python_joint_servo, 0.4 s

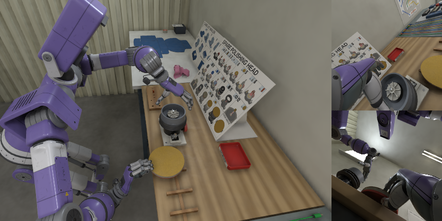R joints 54 67 -92 105 -113 -99 142, 399 -253 24, 97 21 10, -11 7 99, 14, tips 16 33 123, 22 62 125, 4 61 124, -12 60 122. L joints 121 17 -72 101 60 -90 59, 532 -60 169, 0 0 -100, -94 35 0, 96, tips 15 27 114, 21 -121 115, 4 -121 116, -13 -122 112. Torso joints 364. Base. Camera 369 -699 703, 15 75 -65, 98 -17 3
right.servo_j([0.948, 1.174, -1.597, 1.838, -1.965, -1.737, 2.475])
right.gripper.move(0.014)
right.move_thumb(0.016, 0.033, 0.123)
right.move_index(0.022, 0.062, 0.125)
right.move_middle(0.004, 0.061, 0.124)
right.move_ring(-0.012, 0.060, 0.122)
left.servo_j([2.105, 0.304, -1.248, 1.771, 1.054, -1.569, 1.026])
left.gripper.move(0.096)
left.move_thumb(0.015, 0.027, 0.114)
left.move_index(0.021, -0.121, 0.115)
left.move_middle(0.004, -0.121, 0.116)
left.move_ring(-0.013, -0.122, 0.112)
torso.move(0.364)
base.move(0.000, 0.000, 0.000)

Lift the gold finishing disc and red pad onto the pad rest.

right.servo_j([0.945, 1.171, -1.597, 1.832, -1.965, -1.737, 2.475])
right.gripper.move(0.000)
right.move_thumb(0.014, 0.058, 0.113)
right.move_index(0.020, 0.046, 0.119)
right.move_middle(0.004, 0.054, 0.121)
right.move_ring(-0.012, 0.056, 0.120)
left.move_middle(0.004, -0.122, 0.116)
left.move_ring(-0.013, -0.122, 0.111)
